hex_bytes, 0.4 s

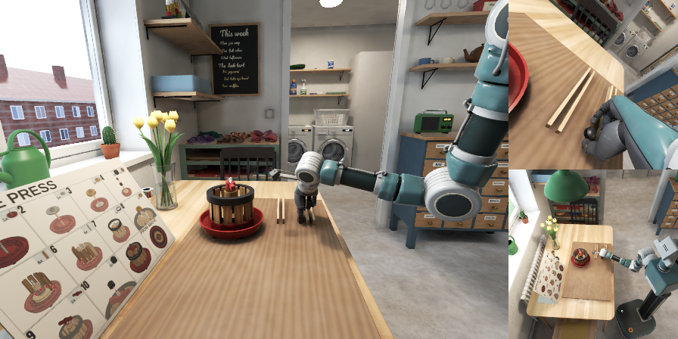R 153 358 767, 0 100 -1, 12 1 99, 19, tips 15 23 125, 15 70 126, 6 44 74, -10 40 66, -21 39 60. Base. Camera 1136, 0 24 97, 100 1 0

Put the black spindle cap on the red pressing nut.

800800800800800800E538048498088057B1804800800800800800800800800800800800800
